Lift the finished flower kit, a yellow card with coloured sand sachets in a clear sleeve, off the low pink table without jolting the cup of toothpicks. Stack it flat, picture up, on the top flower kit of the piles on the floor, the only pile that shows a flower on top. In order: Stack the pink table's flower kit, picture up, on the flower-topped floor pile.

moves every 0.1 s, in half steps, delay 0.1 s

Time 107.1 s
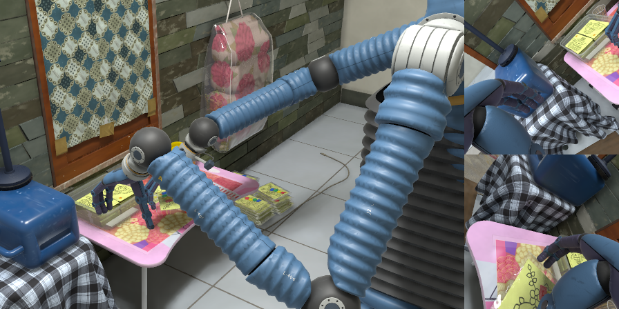C526 R459718614499600500403500477095t515488644i523598642m506598642r491534562e578645693 L442680533500600500583500444116t515527639i523389642m506389642r489388637e552688467

R545488602500490500500e554482576
R551492599499490499500e558484575
R554492599499492499500e558480572
R556494596500492500500e562480568
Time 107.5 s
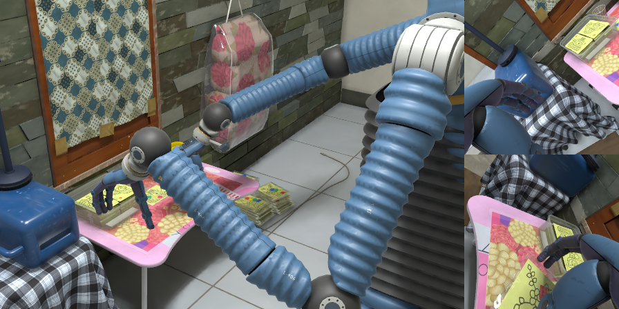C526 R469716636499600500405499470095t515488644i523598642m506598642r491534562e590640710 L442680533500600500583500444116t515527639i523389642m506389642r489388637e552687467

R562494593500492500500e565480565
R565496591500492500500e566480561
R565498591500492497500e566478558
R564496592500490497500e568476554
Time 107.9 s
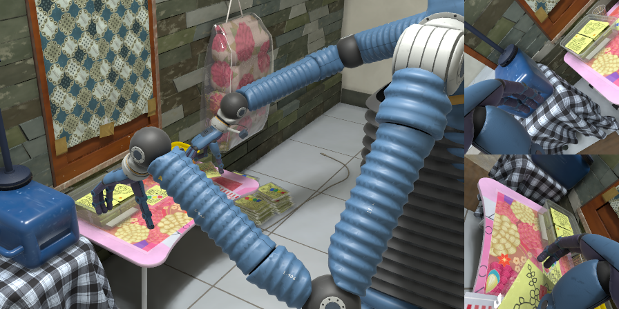C526 R483716656499600500407499464095t515488644i523598642m506598642r491534562e605635726 L442680533500600500583500444116t515527639i523389642m506389642r489388637e552687467

R564496592500490500500e569474550
R565496591500492500500e569472547
R565498591499492499500e568472542
R565498591499492499500t499505502i500496501e568476540
